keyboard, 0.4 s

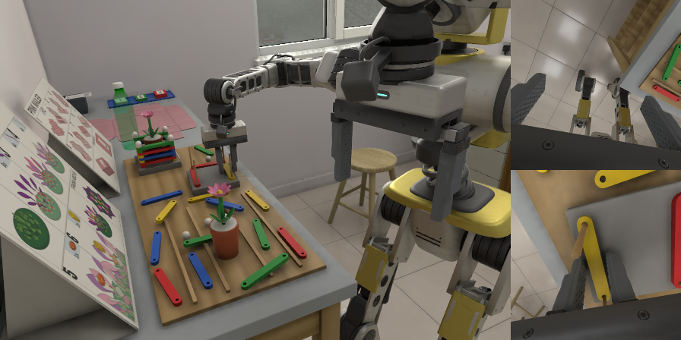R -105 426 907, 0 100 0, -96 0 -29, 25. L 128 202 358, 0 100 0, -62 0 78, 110. Base. Camera 1355, -3 43 90, 100 7 0

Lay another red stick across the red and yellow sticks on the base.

R> r9 w1 e2 z5
